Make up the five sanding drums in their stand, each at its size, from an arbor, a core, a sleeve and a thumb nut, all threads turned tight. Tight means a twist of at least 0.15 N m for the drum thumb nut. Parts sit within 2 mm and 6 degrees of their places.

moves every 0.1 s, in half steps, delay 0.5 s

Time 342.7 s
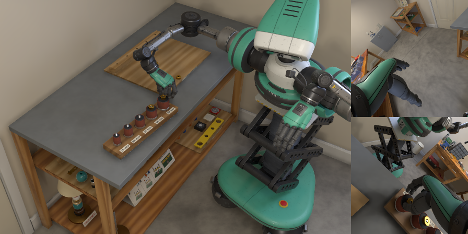C542 R491807633500600499594500465029t514524625i523568625m506568625r490540566l478539559e518759703 L596754514499600500571500570096t515512623i521394624m504394625r487393622l472396602e685750515

Ri499494499m499494498
Ri499493499m500494498
Ri498492498m500494498
R500502490i498491498
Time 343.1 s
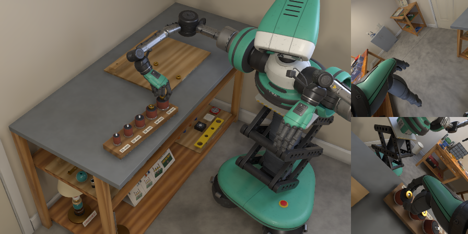C542 R485807629501600500594499466032t515525625i525573626m507573626r490540566l478539559e514755697 L596754514499600500571501570096t515512623i521394624m504394625r487393622l472396602e685750515

R507502470i498490498e491500488
R520500470i498490498
R536500492i499492499m500502501
R539498524i500501500m500503501
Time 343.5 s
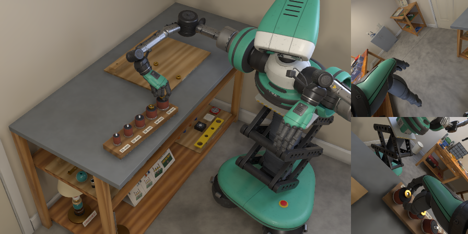C542 R485807629500600500594500466031t515526625i525573626m506570626r490540566l478539559e514754696 L596754514499600500571501570096t515512623i521394624m504394625r487393622l472396602e685750515

R529500552i501504501m500503501
R507500555i501505501
R482500541t506505499
R464500508
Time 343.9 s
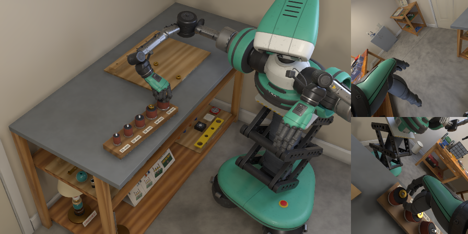C542 R488807625500600500594500466024t515526625i523564624m506565624r490540566l478539559e513754695 L596754514500600500571500570096t515512623i521394624m504394625r487393622l472396602e685750515

R460500473t500501500
R474500451t499500500
R493500445
R516502462m500495499
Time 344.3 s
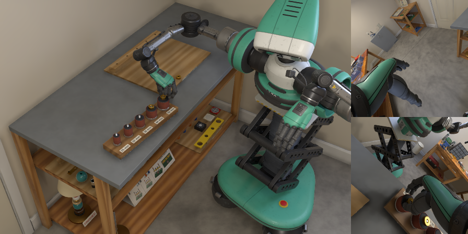C542 R491807633500600499594500465028t514524625i524567625m506568625r490540566l478539559e518760703 L596754514499600500571501570096t515512623i521394624m504394625r487393622l472396602e685750515

R536500492m500499499
R539500524
R527498550m500501500
R505500554
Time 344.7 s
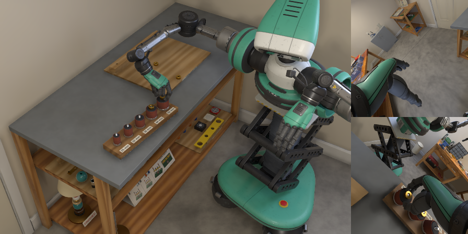C542 R486807628500600500594500466030t515526624i525571626m506570626r490540566l478539559e514755697 L596754514499600500571501570096t515512623i521394624m504394625r487393622l472396602e685750515

R483502540t507505500
R464500508t503503500
R460500473t501501500
R474500451
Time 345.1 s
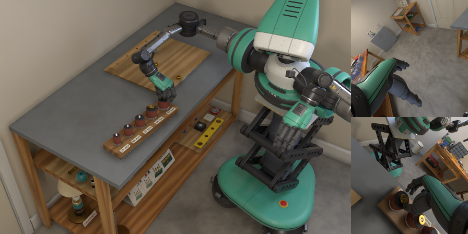C542 R491807628499600500594501466030t510522624i524568625m506568625r490540566l478539559e515756699 L596754514499600500571500570096t515512623i521394624m504394625r487393622l472396602e685750515

R493500445m499495499
R516500462m500495499
R536500492t499499500m500499500
R541500525
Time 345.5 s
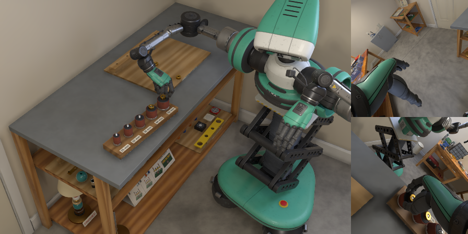C542 R487807633500600500594500465028t516526624i524568625m507570626r490540566l478539559e517759702 L596754514499600500571501570096t515512623i521394624m504394625r487393622l472396602e685750515

R529500552
R505500554
R480500540t506506500
R464498508
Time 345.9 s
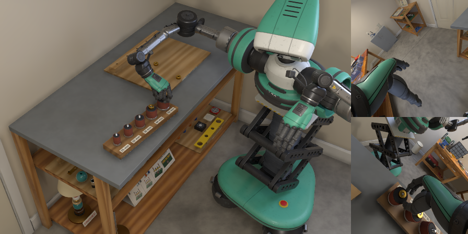C542 R488808625500600500594500466027t516526624i524568625m506568625r490540566l478539559e513753694 L596754513500600500571500570096t515512623i521394624m504394625r487393622l472396602e685750515

R460500473t501501500
R474500451e473472452 Le501500498
R493500445
R517502460m499495499
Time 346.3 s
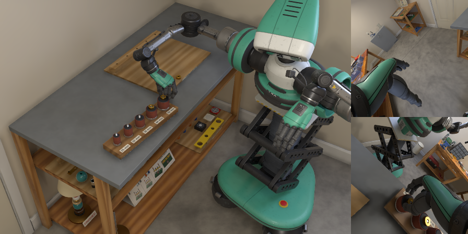C542 R491807633500600499594500465029t514524624i524568625m506568625r490540566l478539559e518759703 L596754514499600500571500570096t515512623i521394624m504394625r487393622l472396602e685750515

R536500492m500499500
R541500525
R529498552
R505500554
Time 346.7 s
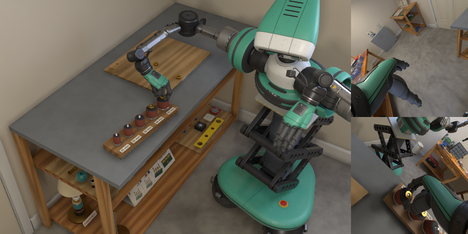C542 R486807628500600500594500466030t515526624i525571626m506570626r490540566l478539559e514755697 L596754514499600500571501570096t515512623i521394624m504394625r487393622l472396602e685750515

R480502540t506506500
R464500508
R460500473
R474500451
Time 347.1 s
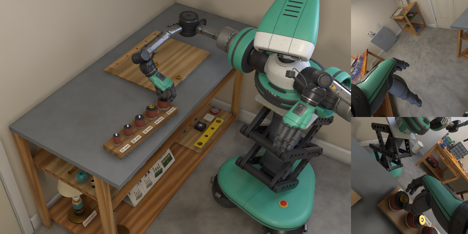C542 R491807628499600500594501466031t510522625i524568625m506568626r490540566l478539559e515756699 L596754514500600500571500570096t515512623i521394624m504394625r487393622l472396602e685750515

R493502445
R516502462t500499500m499495498
R536502492
R541498525m500500499
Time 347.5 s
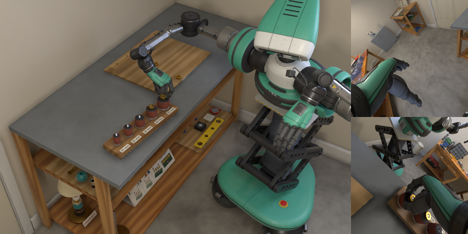C542 R487807633500600500594500466028t515526625i524568625m507570626r490540566l478539559e517759702 L596754514499600500571501570096t515512623i521394624m504394625r487393622l472396602e685750515

R527498550m500501501
R505502554t502502500
R480502540t506507499
R464500508t502503500
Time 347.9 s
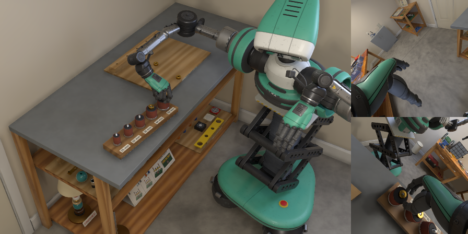C542 R488808625500600500594500466027t515525625i524568625m506568625r490540566l478539559e513754695 L596754513500600500571500570096t515512623i521394624m504394625r487393622l472396602e685750515

R460498473
R474500451m500499499
R493502445e477482463
R516502462m500495499
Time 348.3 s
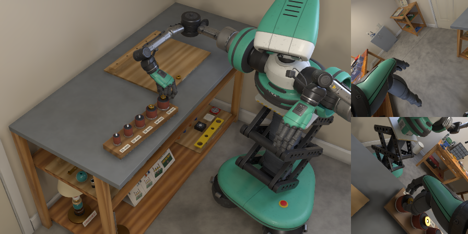C542 R491808633500600499594500466030t514524625i524568625m506569626r490540566l478539559e518759703 L596754514499600500571500570096t515512623i521394624m504394625r487393622l472396602e685750515

R536502492m500499500
R539498524
R529498552
R507502555
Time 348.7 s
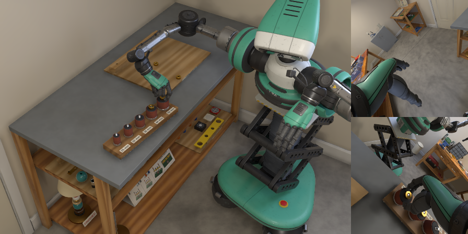C542 R486807628501600500594500466030t515525625i525571626m506570626r490540566l478539559e514755697 L596754514499600500571501570096t515512623i521394624m504394625r487393622l472396602e685750515

R482502541t506506499
R464500508
R460500473t500501500
R474500451
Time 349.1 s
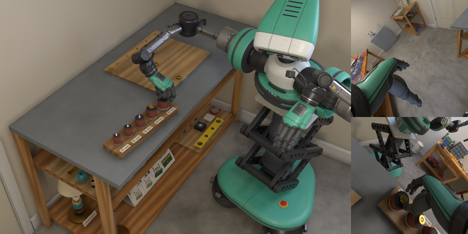C542 R491807628499600500594501466031t511522625i524568625m506568625r490540566l478539559e515756699 L596754514499600500571500570096t515512623i521394624m504394625r487393622l472396602e685750515

R493502445
R514502461m499494499
R534502491m500499500
R539498524
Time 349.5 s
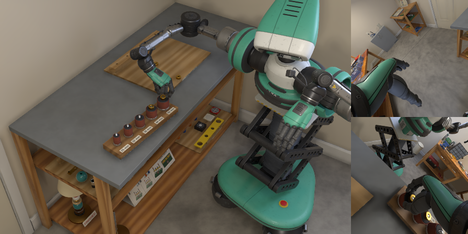C542 R488807634500600500594500466028t515526624i524568625m507570625r490540566l478539559e517759702 L596754514499600500571501570096t515512623i521394624m504394625r487393622l472396602e685750515

R530498550
R508502556
R482502541t507506499
R464500508t504504499
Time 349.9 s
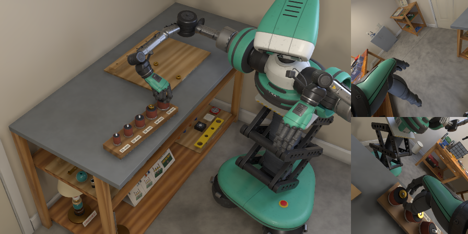C542 R488808625500600500594500466027t515526625i524568625m506568625r490540566l478539559e513754695 L596754513500600500571500570096t515512623i521394624m504394625r487393622l472396602e685750515

R460500473t501501500
R474500451
R493502445t499499500
R509502467m499495499
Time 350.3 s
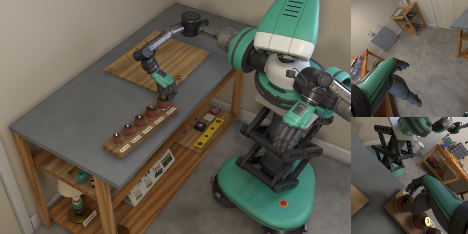C542 R491808633500600500594500466029t514524625i524568625m506568625r490540566l478539559e518759703 L596754514499600500571500570096t515512623i521394624m504394625r487393622l472396602e685750515

R517502510
R516498532m500500499
R510498523
Rm500501500
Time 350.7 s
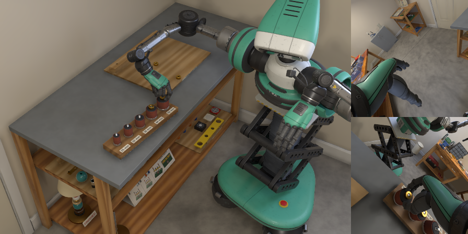C542 R486807628500600500594500466030t516526625i525571626m507570626r490540566l478539559e514755697 L596754514499600500571501570096t515512623i521394624m504394625r487393622l472396602e685750515

hold
R500500500
hold
hold
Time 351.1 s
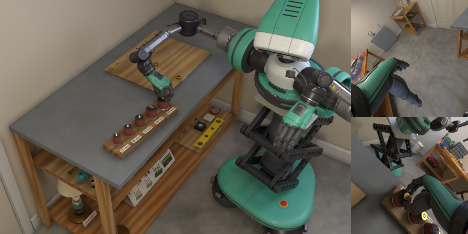C542 R488808629500600500594500465027t515525624i524568625m506568625r490540566l478539559e515756698 L596754514499600500571500570096t515512623i521394624m504394625r487393622l472396602e685750515

hold
hold
Rt500502500i500497500m500498500
R500500500502500501500t500504500i500495500m500495500
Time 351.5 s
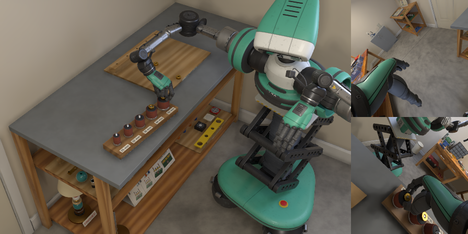C542 R489808629500600500594500465028t515525624i524568625m506569625r490540566l478539559e515756699 L596754514500600500571500570096t515512623i521394624m504394625r487393622l472396602e685750515

Rt500504500i500495500
R500500500500502500500t500504500i500495500m500495500
R500500500500514500500t500504500i500497500m500498500
R500500500500528500500t500508498i499496499m500496499r500500499
R500500500500536500500t501517494i498492497m500492496r500500497l501501498
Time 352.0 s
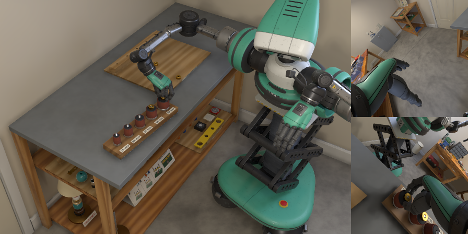C542 R489808630500600500594500465026t515526624i524567625m506568625r490540566l478539559e515756699 L596754514499600500571500570096t515512623i521394624m504394625r487393622l472396602e685750515

R500500500500538500500t503524491i498488496m500489495
R502500501500538500500r500500497l501501497
R502498501499538502500t504524492i498487496m499488495r500500497
R500500500499536502500r500500497l500500498e522520527
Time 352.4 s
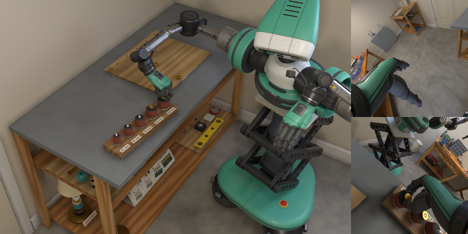C542 R489808629499600501591501459019t515529625i524563626m506564626r490540566l478539559e516756700 L596754514499600500571500570096t515512623i521394624m504394625r487393622l472396602e685750515

R500500500499534502500t505524491r500500497l500500498
R500500500500532500500
R500500500500530500500r500500497l500501498
R498500499500518500500
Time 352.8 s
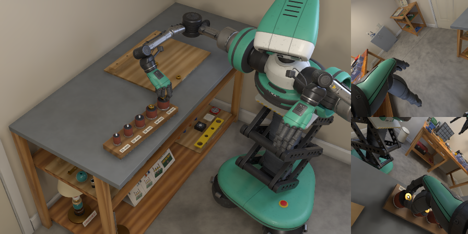C542 R489808630500600501577501437016t514531624i524562625m507563625r490540563l479540556e519761705 L596754514499600500571500570096t515512623i521394624m504394625r487393622l472396602e685750515

Rt508524491i498489496r500501498l500501498
hold
hold
Rt510524491i497489496m500487495r499501499l500501499
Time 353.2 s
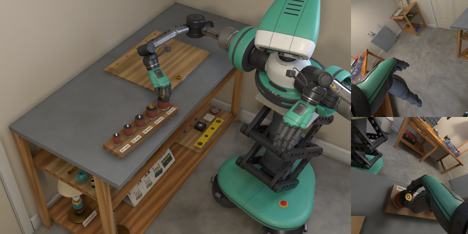C542 R489808630499600501560501420015t512531624i524561625m506563625r490540560l479540554e524766710 L596754514499600500571501570096t515512623i521394624m504394625r487393622l472396602e685749515

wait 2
R498500499500516500500r500501499
R500500497500528500500
R500500500499534502500
R498500499499530502500
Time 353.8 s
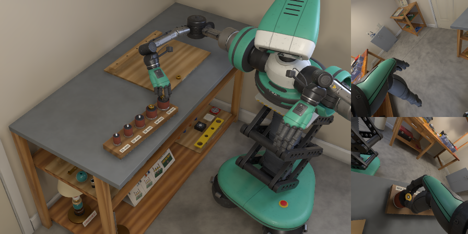C542 R489808630499600501556501417015t512532624i525560625m506563625r490541557l478541552e525768711 L596754514499600500571501570096t515512623i521394624m504394625r487393622l472396602e685750515

R498500499500520500500t511524491r500501500
hold
hold
hold
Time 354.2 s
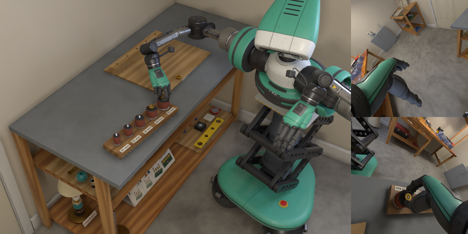C542 R489808630499600501548501412016t513531624i524561625m507563625r490542556l478542551e527769712 L596754514499600500571501570096t515512623i521394624m504394625r487393622l472396602e685750515

hold
R500500500500514500500
R500500500500528500500
R500500500500534500500
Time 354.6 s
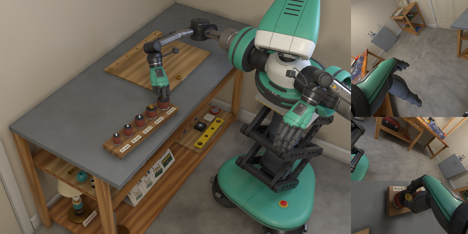C542 R489808630499600501535501406016t514531624i524561625m506563625r490543556l478542551e529773714 L596754514499600500571501570096t515512623i521394624m504394625r487393622l472396602e685750515

R500500500502530501500
R500500500502518501500
Rt510525490i497488495
hold
hold
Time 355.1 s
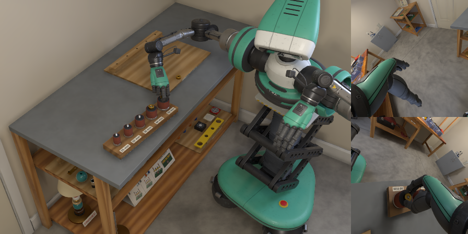C542 R489808630499600501527501404016t514531624i524561625m507563625r490543556l478542551e531774715 L596754514499600500571500570096t515512623i521394624m504394625r487393622l472396602e685750515

hold
hold
hold
hold
